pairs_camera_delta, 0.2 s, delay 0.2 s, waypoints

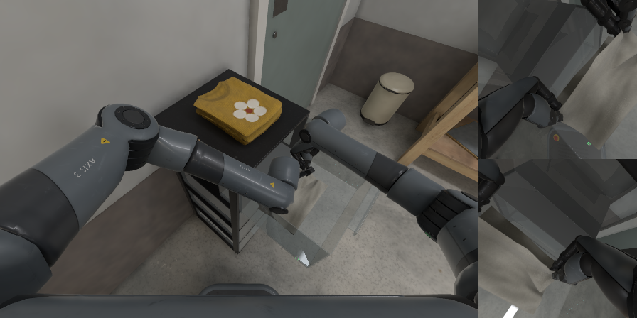R 245 29 806, 34 76 56, -67 -22 71, 0, tips 13 43 123, 24 48 124, 6 52 126, -13 48 121. L 111 156 720, 20 85 49, 50 34 -79, 0, tips 14 -40 124, 24 -48 124, 6 -50 126, -13 -48 121. Base. Head 0 55. Camera 1405, 0 -57 -82

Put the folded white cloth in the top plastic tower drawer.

R: position x=-6 y=+5 z=+17 rotation rx=+0.0 ry=+0.0 rz=-0.1 grip=+1 thumb thumb_x=+8 thumb_y=+33 thumb_z=-17 index index_x=-2 index_y=-20 index_z=-10 middle middle_x=+0 middle_y=-14 middle_z=-8 ring ring_x=+0 ring_y=+0 ring_z=+0 | L: position x=-6 y=+5 z=+16 rotation rx=-0.1 ry=+0.1 rz=+0.0 thumb thumb_x=+8 thumb_y=-33 thumb_z=-16 index index_x=-2 index_y=+18 index_z=-8 middle middle_x=+0 middle_y=+12 middle_z=-7 ring ring_x=+0 ring_y=+0 ring_z=+0 | base forward=+0 left=+0 turn_left=+0.0 | head pan=+0.1 tilt=+0.0
